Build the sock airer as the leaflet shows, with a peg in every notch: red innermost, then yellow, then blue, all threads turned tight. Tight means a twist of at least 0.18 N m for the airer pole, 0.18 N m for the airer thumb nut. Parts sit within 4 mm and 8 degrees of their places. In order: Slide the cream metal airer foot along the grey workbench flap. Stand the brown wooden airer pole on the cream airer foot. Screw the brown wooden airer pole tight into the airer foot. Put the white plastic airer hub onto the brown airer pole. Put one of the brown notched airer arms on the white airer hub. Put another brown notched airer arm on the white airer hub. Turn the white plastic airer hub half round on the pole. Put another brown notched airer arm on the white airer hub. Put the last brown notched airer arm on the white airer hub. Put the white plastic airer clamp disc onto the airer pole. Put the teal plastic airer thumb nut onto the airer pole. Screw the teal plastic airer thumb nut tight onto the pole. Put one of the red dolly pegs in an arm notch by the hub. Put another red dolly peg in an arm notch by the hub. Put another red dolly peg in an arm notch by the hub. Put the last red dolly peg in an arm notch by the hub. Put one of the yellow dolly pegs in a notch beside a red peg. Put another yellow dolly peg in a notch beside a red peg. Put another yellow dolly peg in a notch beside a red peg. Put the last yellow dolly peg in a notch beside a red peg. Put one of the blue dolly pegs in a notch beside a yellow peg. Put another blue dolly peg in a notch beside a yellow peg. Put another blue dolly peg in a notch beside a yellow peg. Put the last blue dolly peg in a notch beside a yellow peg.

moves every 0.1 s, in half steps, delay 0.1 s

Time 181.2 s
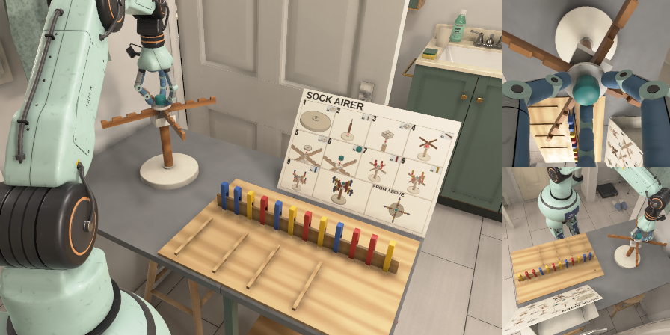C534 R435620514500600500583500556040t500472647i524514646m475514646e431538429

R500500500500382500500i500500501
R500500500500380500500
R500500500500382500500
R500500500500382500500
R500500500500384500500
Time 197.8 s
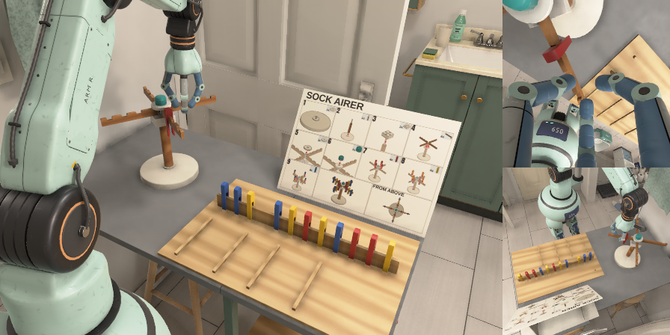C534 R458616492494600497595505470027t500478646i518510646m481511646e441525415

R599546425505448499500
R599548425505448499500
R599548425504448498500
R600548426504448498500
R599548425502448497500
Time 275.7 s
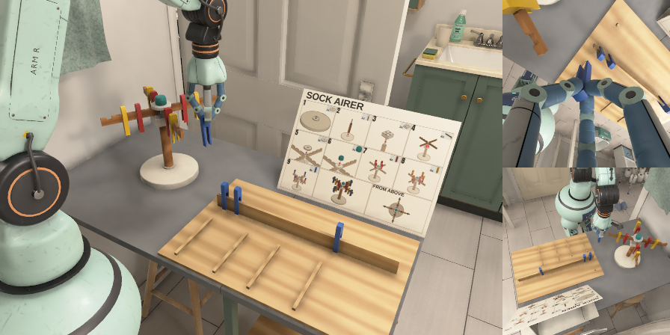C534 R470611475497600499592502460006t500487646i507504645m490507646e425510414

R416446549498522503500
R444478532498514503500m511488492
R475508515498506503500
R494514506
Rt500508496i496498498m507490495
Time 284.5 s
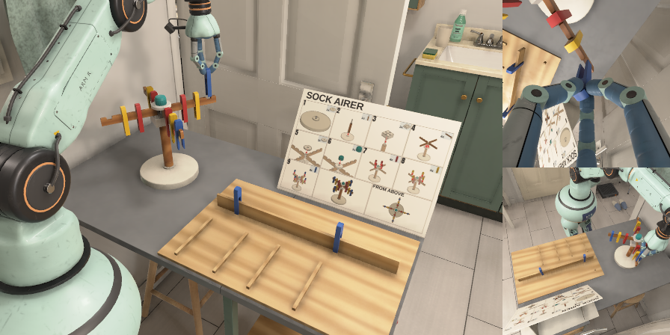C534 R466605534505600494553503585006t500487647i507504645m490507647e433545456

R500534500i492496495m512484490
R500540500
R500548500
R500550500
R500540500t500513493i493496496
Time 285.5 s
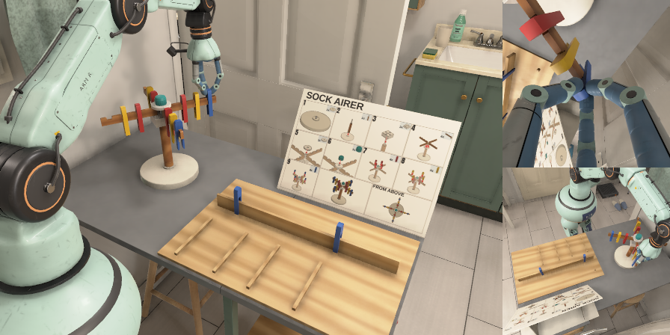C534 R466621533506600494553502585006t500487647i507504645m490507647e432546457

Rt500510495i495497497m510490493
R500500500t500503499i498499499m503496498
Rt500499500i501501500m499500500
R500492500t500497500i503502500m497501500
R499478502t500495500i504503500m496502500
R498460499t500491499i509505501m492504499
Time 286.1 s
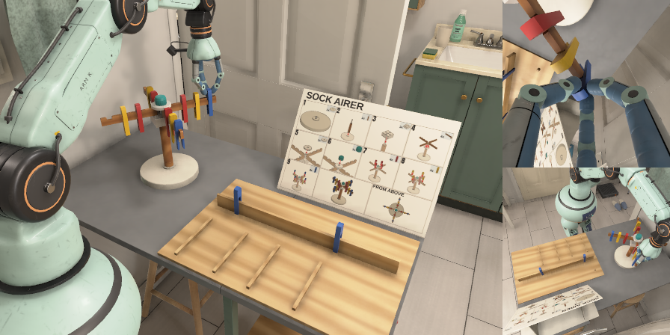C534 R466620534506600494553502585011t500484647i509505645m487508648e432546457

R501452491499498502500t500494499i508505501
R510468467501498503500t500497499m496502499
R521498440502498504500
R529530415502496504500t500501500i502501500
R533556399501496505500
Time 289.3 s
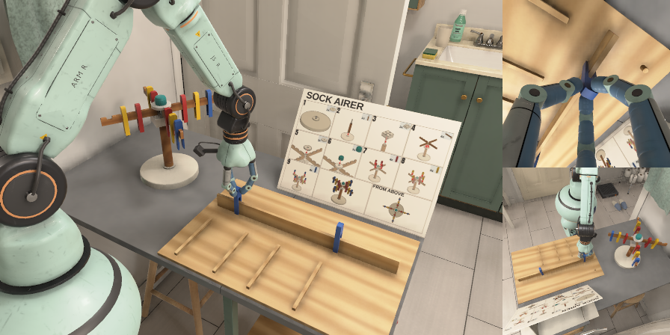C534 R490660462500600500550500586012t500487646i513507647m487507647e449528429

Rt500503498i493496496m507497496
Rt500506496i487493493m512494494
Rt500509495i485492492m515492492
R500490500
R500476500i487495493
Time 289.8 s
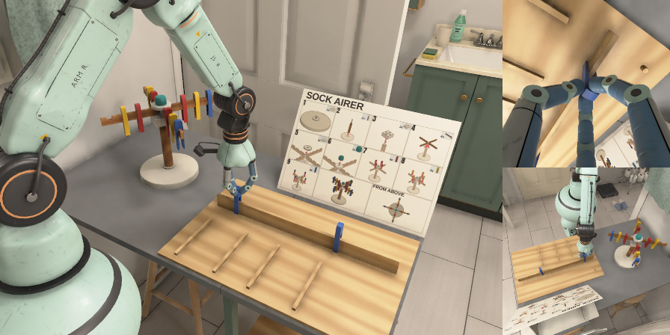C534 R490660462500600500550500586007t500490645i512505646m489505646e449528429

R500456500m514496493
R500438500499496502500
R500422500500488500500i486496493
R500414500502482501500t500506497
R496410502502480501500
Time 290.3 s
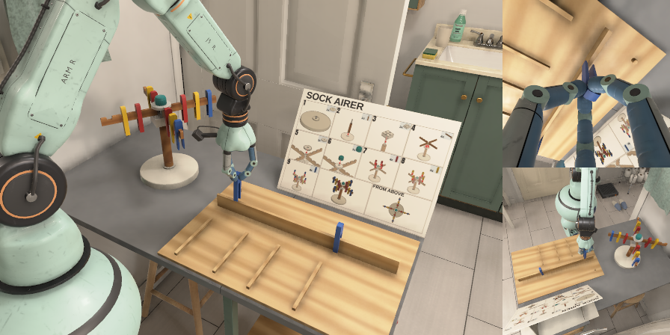C534 R490646462500600500547499588006t500491645i512504646m489504646e443521423

R491410504500478500500
R479414509500476500500
R464416514500474500500i486497493m515496492
R449420521500472500500
R434424526501472503500
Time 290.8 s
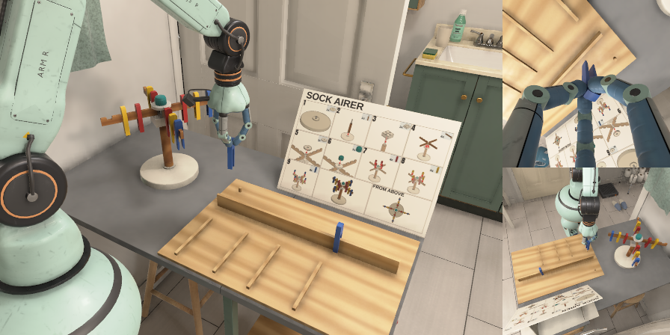C534 R485622464501600502526498596006t500491645i512504646m489504646e431512414

R418424534501470503500
R406428538502468501500
R396430544502466501500
R393434545502466501500
R393442545503466502500t500505498i485497493m516496492
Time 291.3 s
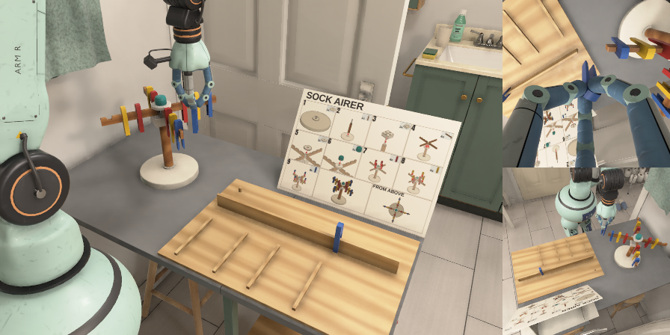C534 R462602473500600503497497600006t500492645i512505646m489504646e416506405

R391450545502468504500
R391468545501470503500t500504498
R391488545502474501500
R393510545503476502500i484497492
R392528546502478504500
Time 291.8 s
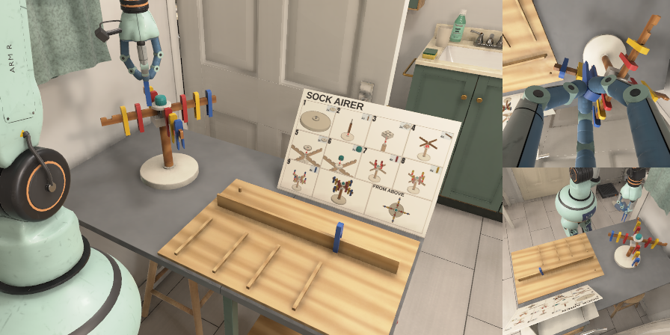C534 R433591485500600504469496595006t500492645i512505646m489505646e410505401

R396548544501482503500
R405558540502486501500
R427550530503490502500
R454534520502494504500
R479518509
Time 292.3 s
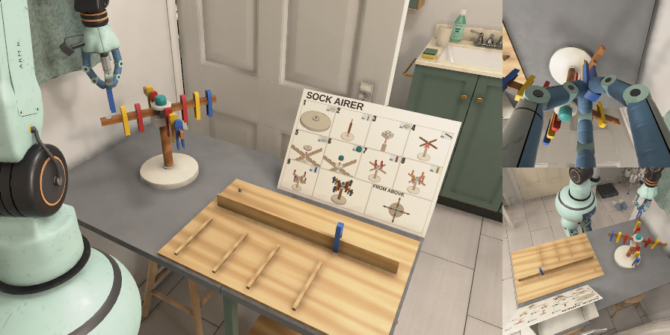C534 R407602495499600505454495589006t500492645i512505646m489505646e407507410

Rt500503498m516496491
hold
hold
R499504502
R499506502
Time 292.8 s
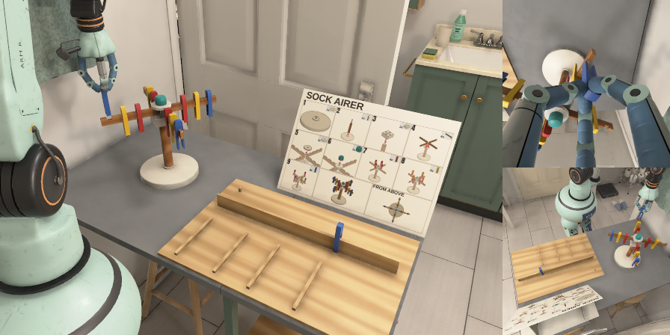C534 R404604496497600505453494588006t500491645i512505646m489505646e406508412

R502510501499500497500t500503499
R502514501
R500520500
R500526500
R500534500m517496491
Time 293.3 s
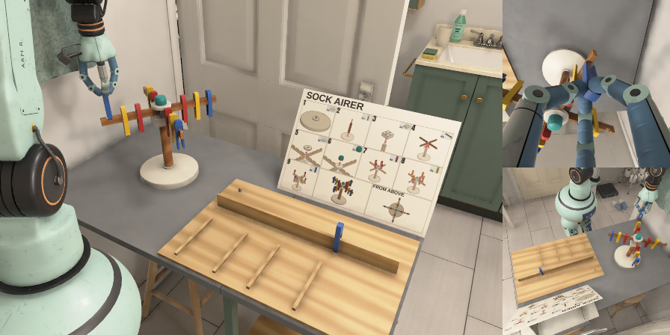C534 R404607496498600505453495588006t500491645i512505646m489505646e406508414

R500540500
R500546500
R500546500t500502499
R500534500i484498492
R500520500
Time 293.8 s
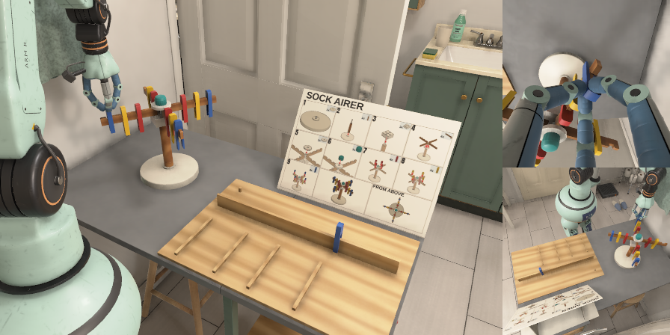C534 R404618496498600505453495588006t500491645i512505646m489505646e406510419

R500508500
hold
hold
R500502500t500501499i491499496m509498496
Rt500500499i499500500m501500500
R500492500t500498500i502501500m498501500
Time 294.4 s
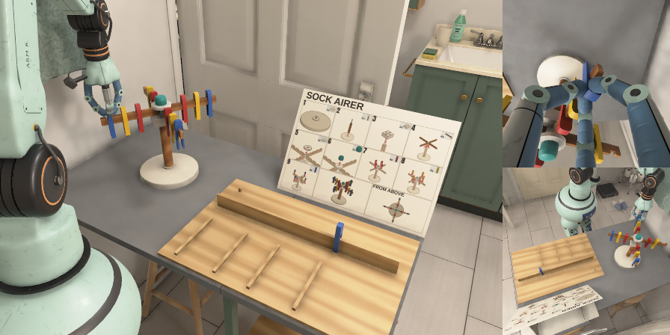C534 R404621496498600505453495588006t500491645i512505646m489505646e406511420

R501476498t500496500i503502500m497502500
R501454498498506499500t500490501i507505500m494505500
R501436498498512499500t500491501i507506500m493506500
R506430497499520502500t500493501i503503500m496504500
R516434493499528502500
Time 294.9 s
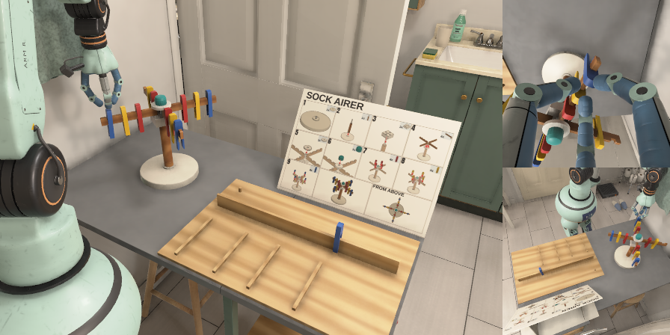C534 R404612496499600505457495590022t500482646i518509646m483509646e406509416

R531448486498532499500t500498501
R547464479498534499500
R566486469497536501500
R581504464496536500500
R594522457497538498500
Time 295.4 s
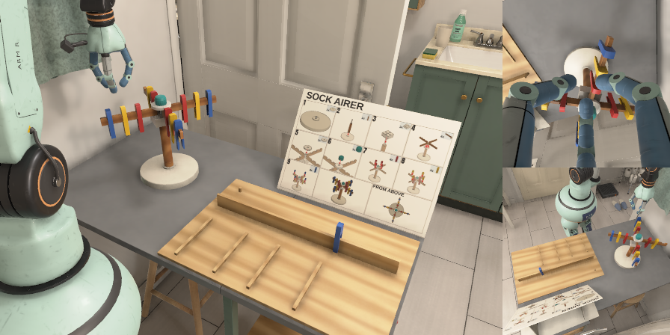C534 R415600491499600504486496599026t500479647i518510646m482511646e408506408

R608536449498540499500
R613544448498540499500
R614546446498540499500
R617548445498542499500
R619548446497542498500
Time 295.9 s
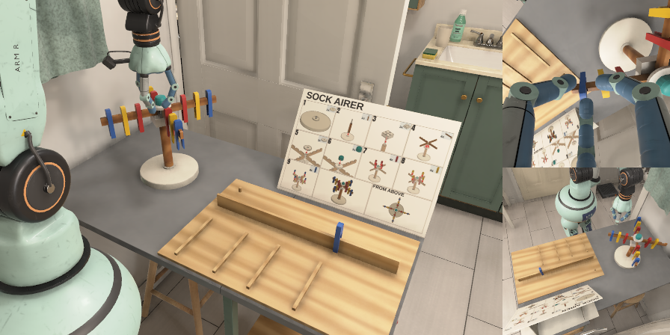C534 R444609478500600502523498597026t500479647i518510646m482511646e413506406

R616546447497542498500
R616548447499542497500
R617548445499540497500
R616546447498540499500
R618548448498542499500
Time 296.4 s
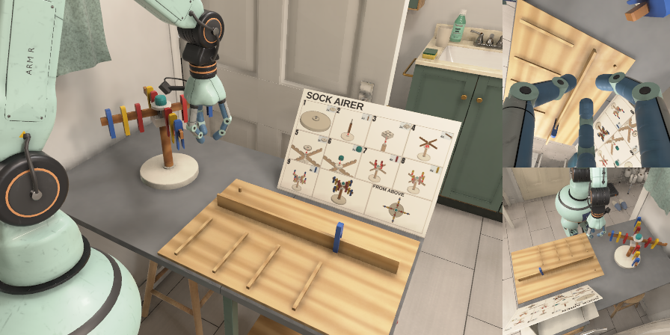C534 R476622463500600501559499581026t500479647i518510646m482511646e426510411

R616548447498542496500
R616548447498540496500
R619548446499542497500
R620548445499542497500
R619548446499542497500
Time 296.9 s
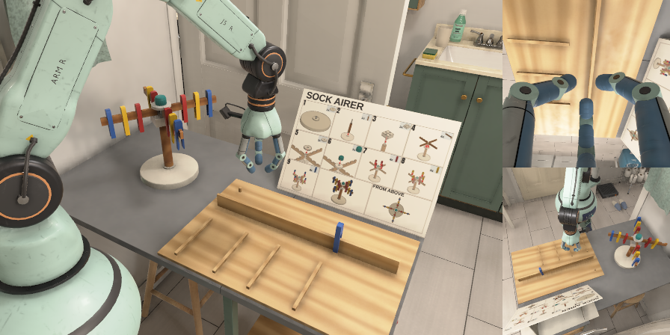C534 R508635449499600500585501552026t500479647i518510646m482511646e448519415

R619550446499542497500
R619550446499542497500
R612546450501540498500
R605542454501536498500
R578532464500528496500
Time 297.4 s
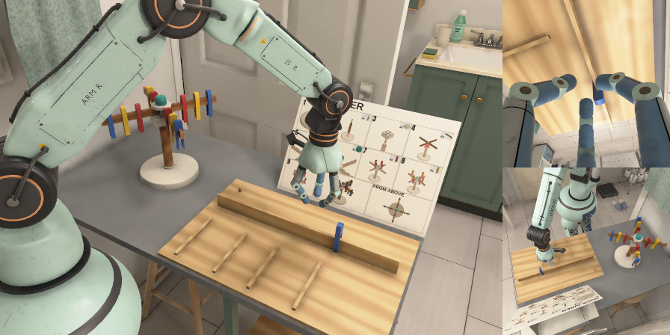C534 R539647435499600500599501515026t500479647i518510646m482511646e471536412

R552524477500518496500
R524510491499508497500
hold
hold
hold
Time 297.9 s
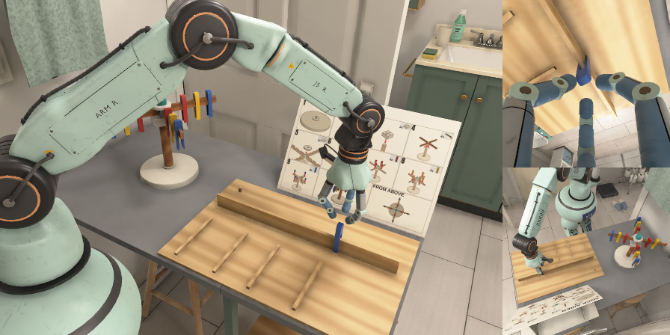C534 R552652429500600500600500500026t500479647i518510646m482511646e479545410

R502508501
R502516501
R502526501
R500534500t500505500i497498501m504498501
R500528500
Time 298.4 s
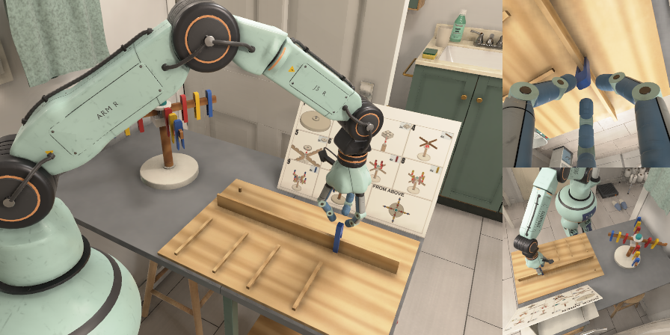C534 R552656429500600500600500500026t500479647i518510646m482511646e480547410

R500518500t500505500i496498500m504498500
Rt500505500i495498500m505497500
Rt500505500i495498500m505497500
R500500500t500505500i495498500m505497500
Rt500500499i495497499m501499499
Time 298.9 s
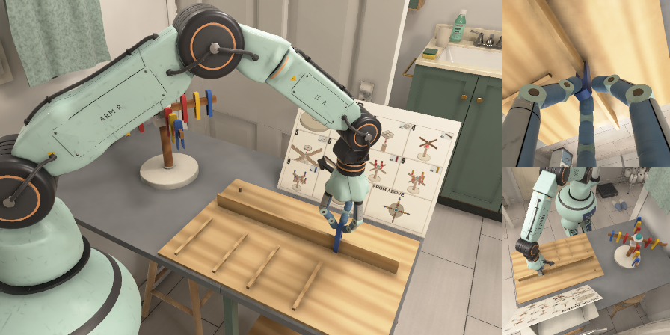C534 R552660429500600500600500500014t500486647i513508647m487508647e482549411

Ri495497500
Rt500502499i499499499m503498498
Rt500508497i496498497m508495496
Rt500511496i492495494m513492494
Rt500512495i489494493m514490492
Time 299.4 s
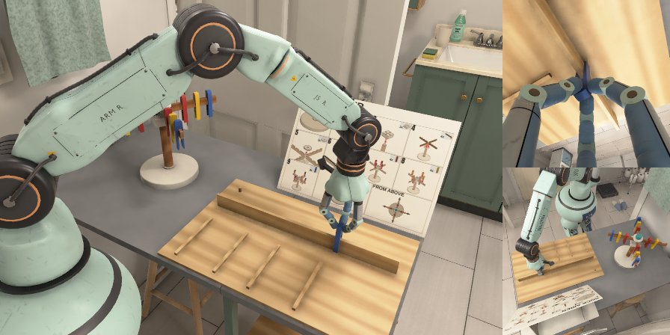C534 R552660429500600500600500500010t500487647i509506646m488508647e482549411

R500490500
R500478500m513489492
R500458500i490494494
R495440504502502501500
R477422519502504501500
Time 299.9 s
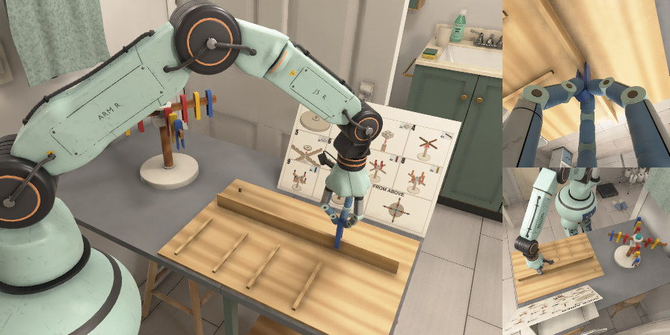C534 R552655429500600500600500500007t500488647i508505646m490508647e480547410

R457410535502506501500
R442402548502508501500i489494494m513488492
R433400556501508503500t500512494m513488491
R432402558500508504500
R433402556500510504500m513487491
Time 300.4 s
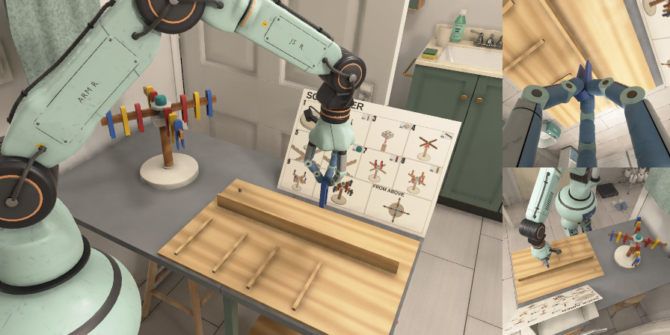C534 R540631439500600501600500494007t500488647i508505645m490508647e466531412

R433402556499510502500
R429400558499508502500
R432402558500508504500
R432402558500510504500
R432402558500510504500
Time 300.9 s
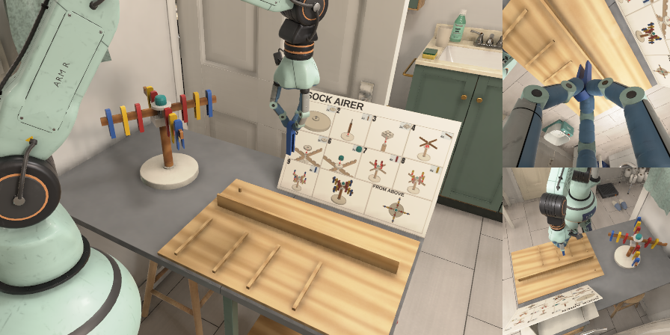C534 R521604454499600501599501486007t500488647i507504645m489507647e448519413

R432400558499510502500
R431400559499508502500
R432402558498508503500
R432400558498510503500
R432402558499510502500i491495494m512486491
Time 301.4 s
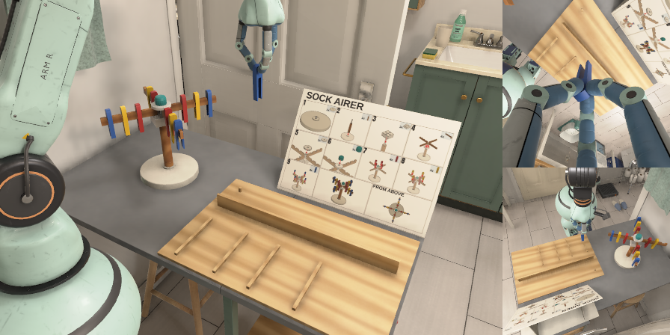C534 R502576470498600500597502478007t500488647i507504645m489507647e436514414

R432406558501510503500
R434414559499510502500
R432430562499510502500
R430454566499508502500
R429480567499508502500
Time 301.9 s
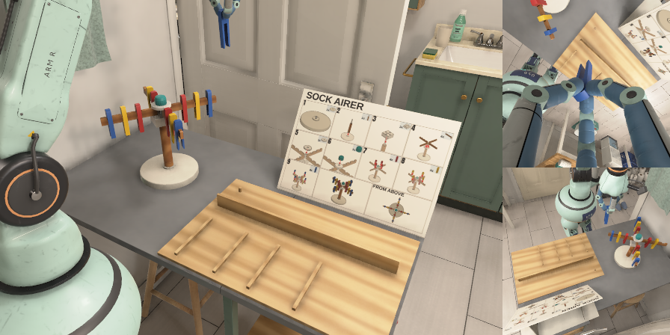C534 R483552485497600500595503468006t500488647i507504645m489507647e433515421

R430504568499508502500
R429528570499508502500i492496496
R428552572499508502500
R427568574499508502500
R426580575501508503500
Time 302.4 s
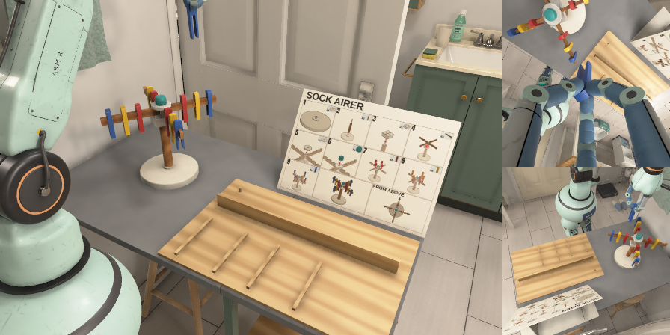C534 R463555504496600498592503461007t500488647i507504645m489507647e428520431

R426582575502506501500
R427582574500506500500
R427582574500508500500
R428584576502508501500
R428584576502506501500
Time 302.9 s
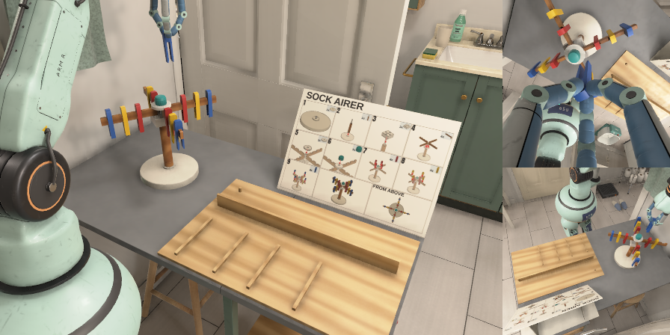C534 R443578524496600497589502455007t500488647i507504646m489507647e422526442

R429582575502506501500
R431578571502508501500
R437572565502506501500
R453556549500504500500t499513493i493496496m512486491
R472536532500504500500
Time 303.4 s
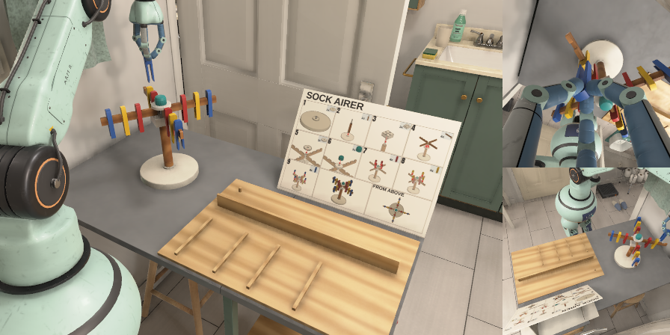C534 R423599543495600498586503449007t500488647i507504646m489507647e415542458

R487514515
hold
hold
R503500499
hold
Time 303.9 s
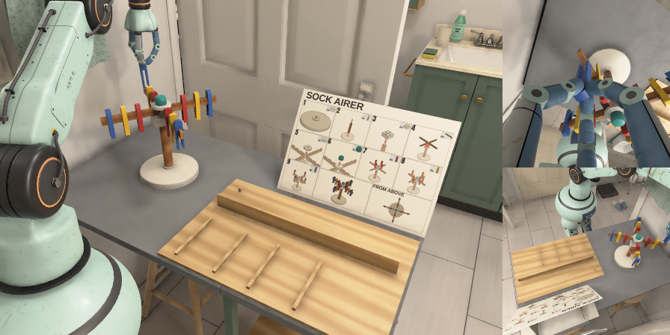C534 R419604547495600497585503448007t500488647i507505646m489507647e414548463

R500502500500498500500
R500506500t499513493i494496496
R500510500499496502500
R500514500496494502500
R500520500
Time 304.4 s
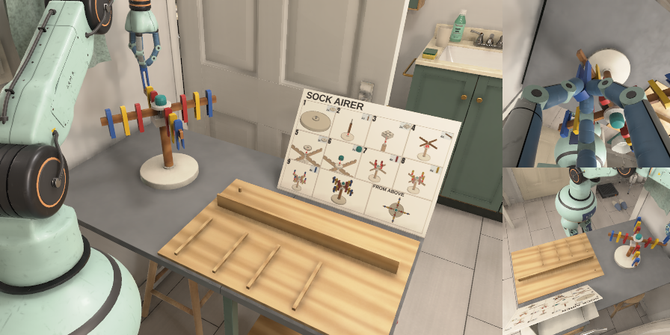C534 R419605547495600497586503449007t500488647i507504645m489507647e414548463

R500526500
R500534500t499513493i495497497m512485491
R500540500
R500546500
R500544500
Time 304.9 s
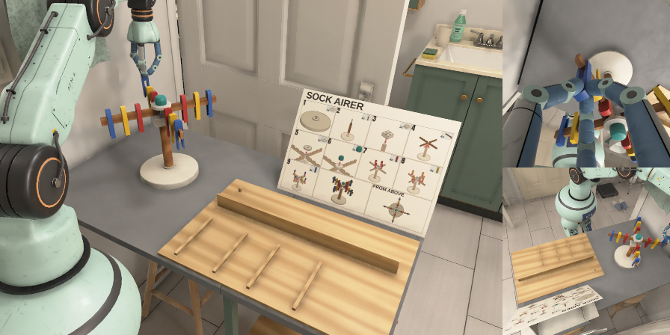C534 R419613547494600496587503451007t500488647i507505645m489507647e414550463

R500534500
R500522500
hold
hold
hold
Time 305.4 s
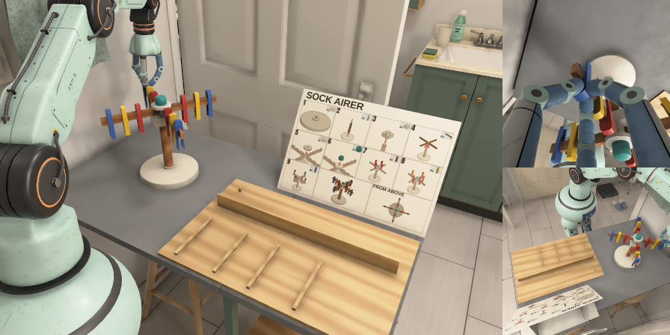C534 R419621547494600496587503451007t500488647i507505645m489507647e414550464

R500502500t499507497i498498499m507492496
Rt500499500i499500500m501500500
R502492501t500498500i502501500m498501500
R502478501t500496500i504502500m496502500
R503458499t500492499i510505500m492504499
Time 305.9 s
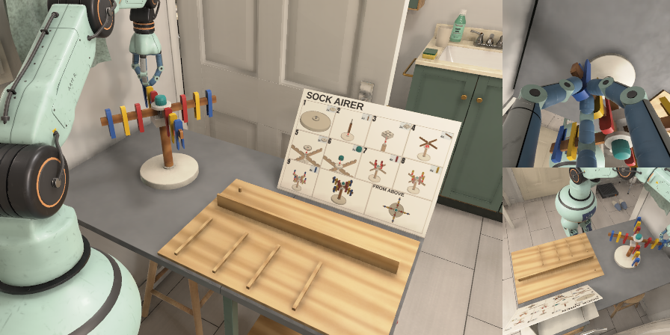C534 R419620547494600496587503451011t500485647i508505646m487508648e414550464

R507444495500504500500t500492500m493503499
R522448478501510498500t500496500i507504501m496502499
R536460461501514498500
R555480437501518498500
R572502419501522498500t500496500i504503500m497502500
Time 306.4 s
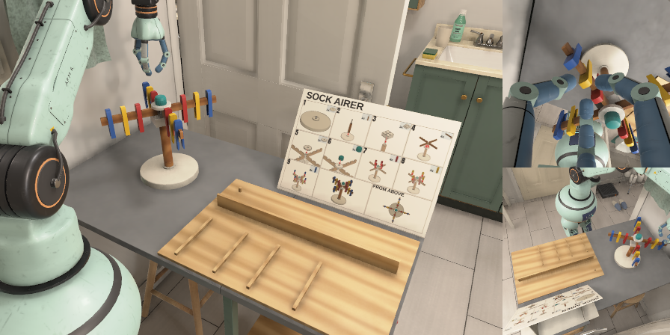C534 R426608541495600497583503444027t500478647i518510646m481511646e416543459

R583516409501522498500
R588522403499524497500t500495500i505503500m496502500
R590524400499524497500t500495500i505503500m495503500
R589522402499524497500t500495500i505503500m495503500
R588522403499524497500t500493500i506503500m494503500
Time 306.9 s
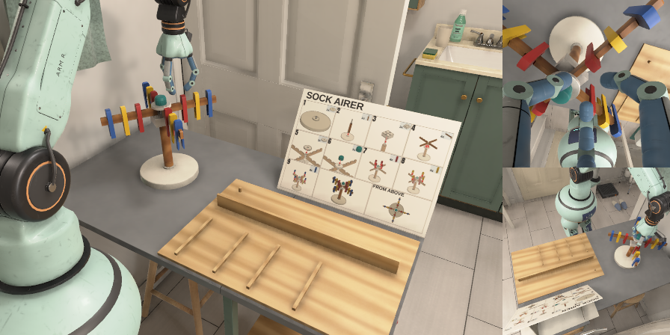C534 R449613516496600499568502427039t500472647i524514646m476514646e423525440

R588524403499524497500
R588524403500522496500t500493500i507504500m493504500
R588524403500522496500m495503500
R586522407500524496500
R581522413498522496500
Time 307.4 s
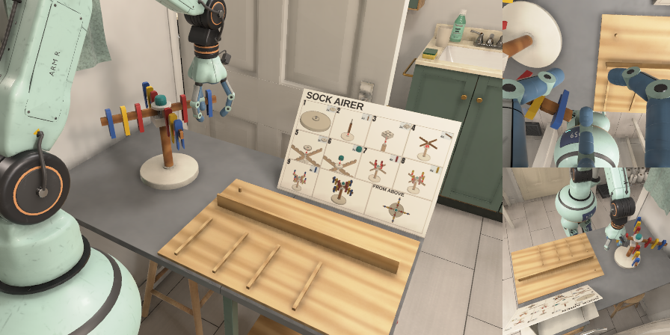C534 R474620490498600501550502414058t500463647i532518646m468518647e430518427

R560516436498516496500
R537510459499510497500
R516504484
hold
R500500500
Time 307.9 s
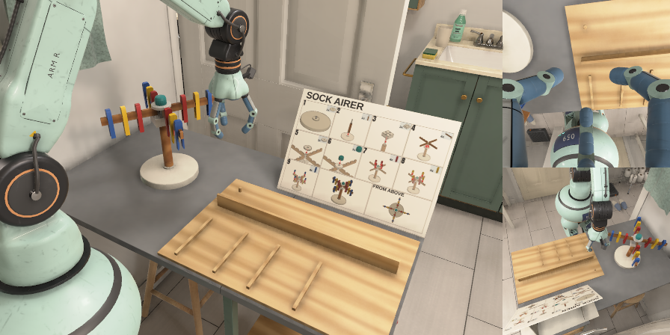C534 R486623477500600501541501409060t500462647i533519646m467519647e435516421

hold
hold
hold
hold
hold
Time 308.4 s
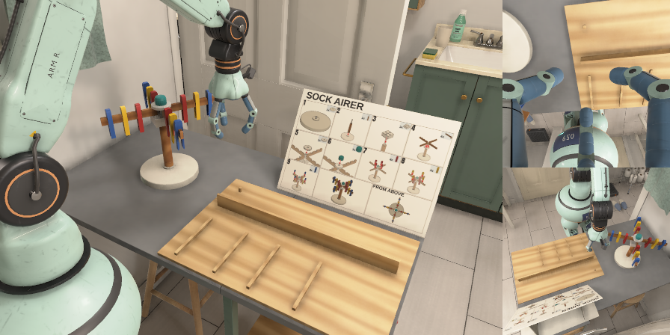C534 R486623477500600501541501409060t500462647i533519646m467519647e435516421

hold
hold
hold
hold
hold
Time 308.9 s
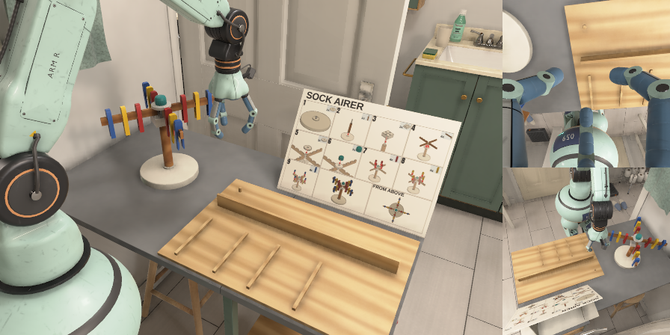C534 R486623477500600501541501409060t500462647i533519646m467519647e434516421

done
